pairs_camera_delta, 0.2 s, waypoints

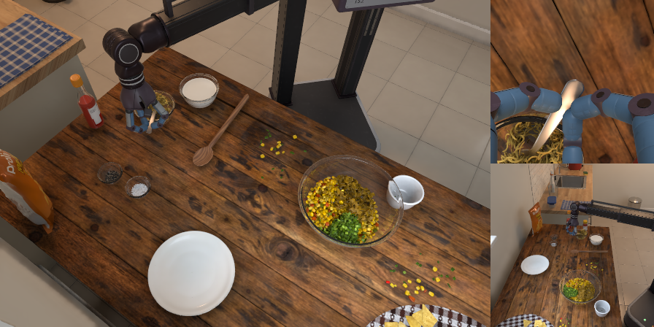R -269 -98 1083, 5 68 73, -100 1 7, 6, tips 0 -19 133, 6 4 132, -6 4 132. Camera 916, 1 -55 -83

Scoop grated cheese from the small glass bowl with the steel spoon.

position x=+0 y=+16 z=-8 rotation rx=+18.4 ry=+0.1 rz=+0.8 grip=-6 thumb thumb_x=+0 thumb_y=+3 thumb_z=-2 index index_x=-3 index_y=-2 index_z=-3 middle middle_x=+4 middle_y=-3 middle_z=-3
